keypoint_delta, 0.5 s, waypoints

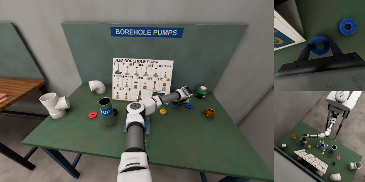R 331 587 634, 11 86 50, 98 0 -22, 61. Base. Head 5 36. Camera 649, 0 59 81, 100 0 0

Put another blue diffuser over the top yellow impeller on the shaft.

R392363439503501496488501504 B500500500
